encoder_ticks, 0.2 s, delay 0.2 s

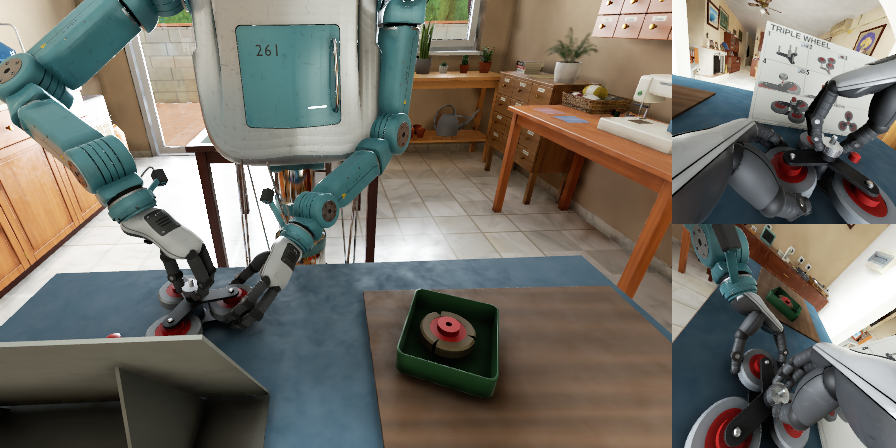R joints 35 50 -61 101 62 -42 -14, 416 -188 71, -1 0 -100, 58 82 0, 18, tips 8 31 123, 26 64 125, 7 65 125. L joints 9 -2 -45 72 -8 -15 80, 407 -127 28, 9 -82 -57, -99 -12 1, 72, tips 15 -6 124, 24 -92 125, 6 -93 125. Torso joints 415. Base. Camera 904 -17 437, -87 12 -48, 14 99 -1
2444,2621,1355,3195,2751,1575,1886,18,8,31,123,26,64,125,7,65,125,2154,2028,1538,2862,1953,1877,2962,72,15,-6,124,24,-92,125,6,-93,125,415,0,0,2048

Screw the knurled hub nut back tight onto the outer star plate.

2441,2619,1359,3196,2734,1575,1910,3,18,48,118,23,56,123,6,56,122,2151,2029,1537,2866,1954,1875,2962,57,17,-35,120,23,-77,126,6,-77,124,415,0,0,2048
